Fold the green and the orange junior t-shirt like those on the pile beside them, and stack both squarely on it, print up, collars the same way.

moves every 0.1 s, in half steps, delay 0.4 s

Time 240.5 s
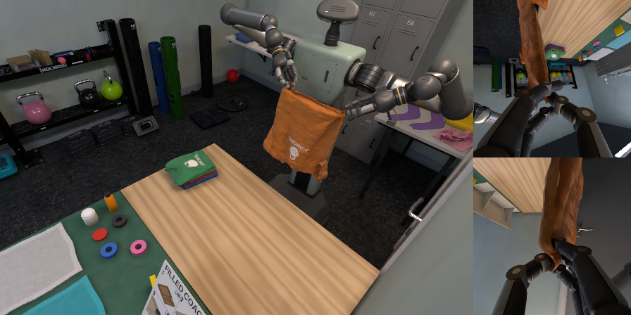C541 R558624511526557422586523546000t500497643i523495643m500512650r477494643e493585627 L607624462422557525456477413000t500501643i523508643m500485651r477508643e717625479

hold
hold
hold
hold
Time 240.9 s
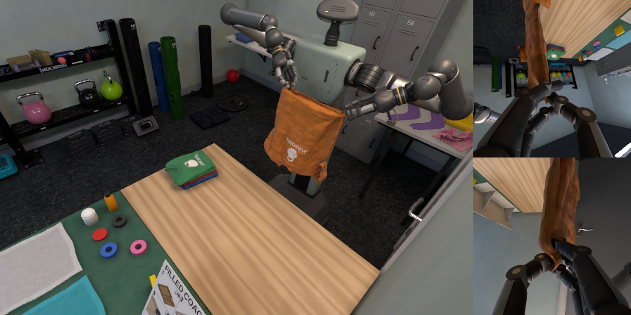C541 R558624511526557422586523546000t500497643i523495643m500512650r477494643e493585627 L607624462422557525456477413000t500501643i523508643m500485651r477508643e717625479

hold
hold
hold
hold
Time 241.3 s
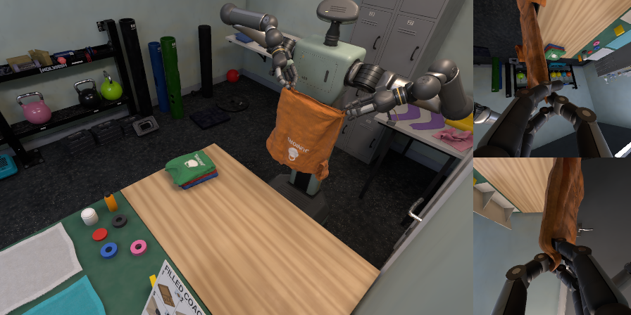C541 R558624511526557422586523546000t500497643i523495643m500512650r477494643e493585627 L607624462422557525456477413000t500501643i523508643m500485651r477508643e717625479

hold
hold
hold
hold
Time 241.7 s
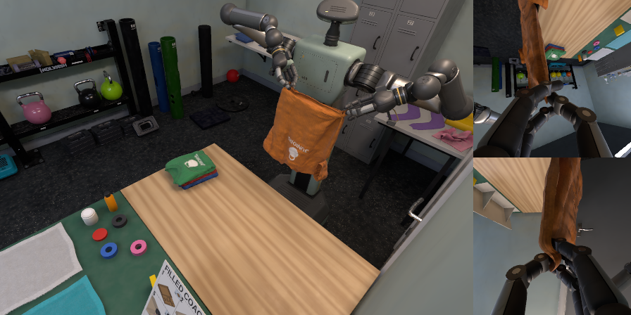C541 R558624511526557422586523546000t500497643i523495643m500512650r477494643e493585627 L607624462422557525456477413000t500501643i523508643m500485651r477508643e717625479

R500502504 L500502504
R500512504e500516500 L500512504e498514499
R500526504e500530500 L502524504e498528499
R500536504e500540500 L501536503e498538499
